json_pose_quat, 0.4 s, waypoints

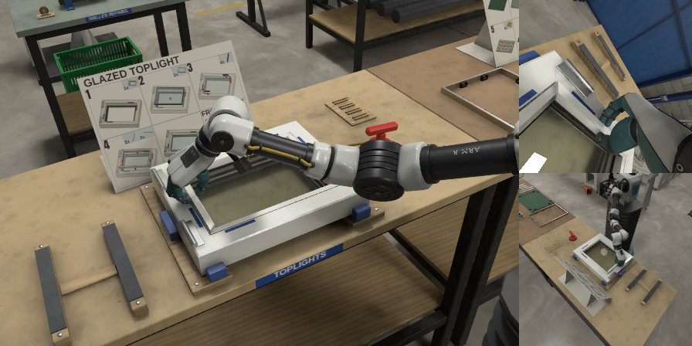R 577 -603 978, -1 -32 -95, 98 18 -7, 16, tips 14 30 124, 23 60 125, 6 61 125, -10 43 56, -22 42 51. Base. Camera 633 273 1697, -19 -77 -61, -96 28 -6
{"arm": {"position": [0.577, -0.603, 0.978], "rotation": [0.100, 0.628, 0.762, -0.127], "gripper": 0.016, "thumb": [0.014, 0.030, 0.124], "index": [0.023, 0.060, 0.125], "middle": [0.006, 0.061, 0.125], "ring": [-0.010, 0.043, 0.056], "little": [-0.022, 0.042, 0.051]}, "base": [0.000, 0.000, 0.000]}

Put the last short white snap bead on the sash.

{"arm": {"position": [0.577, -0.604, 0.976], "rotation": [0.100, 0.627, 0.761, -0.128], "gripper": 0.023, "thumb": [0.014, 0.027, 0.124], "index": [0.023, 0.068, 0.125], "middle": [0.006, 0.064, 0.125], "little": [-0.021, 0.042, 0.051]}}
